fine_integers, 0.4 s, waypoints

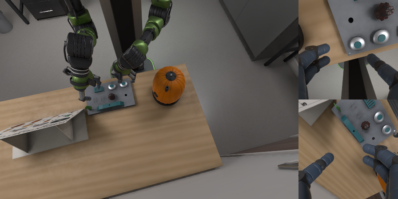R 502 -221 302, 0 0 -100, -82 57 0, 49, tips 0 -34 146, 12 32 146, -12 32 147. L 387 -72 153, -2 1 -100, -38 -92 0, 62, tips 0 40 145, 12 -39 147, -12 -39 146. Base. Camera 840 -45 959, -35 9 -93, 23 97 1
50217,-22054,30153,-14560,27838,27,4872,0,-3357,14551,1152,3229,14630,-1151,3222,14709,38727,-7250,15279,-30760,6105,393,6186,0,4019,14509,1151,-3890,14670,-1152,-3866,14626,0,0,0

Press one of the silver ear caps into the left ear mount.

50250,-22042,30131,-14558,27839,11,4822,0,-3330,14547,1152,3251,14631,-1151,3233,14702,35575,-9710,13826,-30389,7987,10,6218,0,4043,14510,1151,-3869,14673,-1152,-3900,14630,-9,-17,-1
